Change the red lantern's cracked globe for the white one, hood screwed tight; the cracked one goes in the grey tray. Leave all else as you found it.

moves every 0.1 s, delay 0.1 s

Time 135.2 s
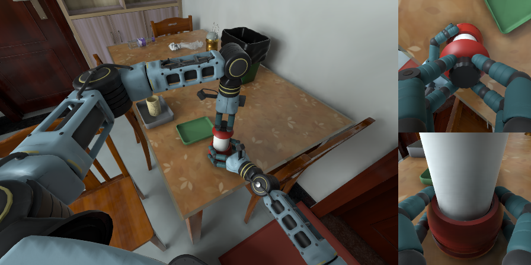C548 R522637351448524582584500554066t520460631i519542631m481550631r481450631e578613235 L522605351500600500522500598016t519516629i519484629m481486629r481515629e450557328 E526548

Ri510452485m512445486r512556484 Li502541470m502537474r502461472
Ri510453485m512445486r512556484 L499499500500500500500i502541470m502537474r502461472
Ri510453485m512445486r512556484 Li502541470m502537474r502461472
Ri510453485m512445486r512556484 Li502541470m502537474r502461472
Ri510453485m512445486r512556484 L500499500500512500500i502541470m502537474r502461472
Ri510453485m512445486r512556484 L500499500501533500500i502541470m502537474r502461472
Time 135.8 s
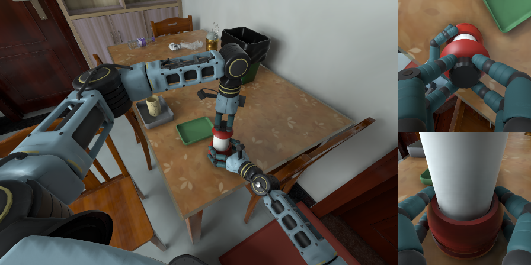C548 R522636351448524582584499554066t520460631i519542631m481550631r481450631e578613235 L522605351500600499524501597016t519516629i519484629m481486629r481515629e450557328 E526548

Ri510453485m512445486r512556484 L500499500501541499500i502541470m502537474r502461472e499498500
Ri510452485m512445486r512556484 L499499500501530499500i502541470m502537474r502461472
Ri510452485m512445486r512556484 Li502541470m502537474r502461472
Ri510452485m512445486r512556484 L500499500500504500500i502541470m502537474r502461472
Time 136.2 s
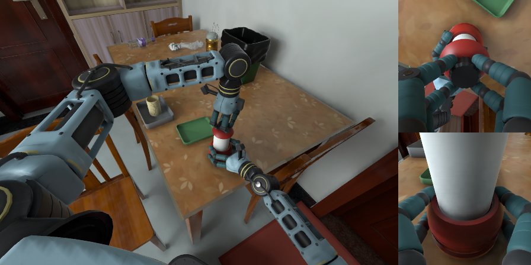C548 R522637351448524582584500554066t520460631i519542631m481550631r481450631e578613235 L522605351500600500558500581016t519516629i519484629m481486629r481515629e449556328 E526548

Ri510453485m512445486r512556484 Li502541470m502537474r502461472
Ri510453485m512445486r512556484 Lt498475487i502541470m502537474r502461472
Ri510452485m512445486r512556484 Li502541470m502537474r502461472
Ri510452485m512445486r512556484 L499499500501512500500i502541470m502537474r502461472
